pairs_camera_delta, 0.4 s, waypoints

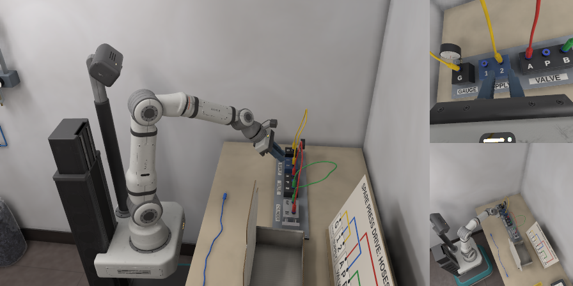R 257 50 1534, 71 61 35, -20 66 -73, 22. Base. Camera 965, -5 -84 -54

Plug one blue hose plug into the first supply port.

position x=-40 y=+18 z=-24 rotation rx=+23.8 ry=+5.0 rz=+7.9 grip=+5 | base forward=-1 left=+0 turn_left=+0.0
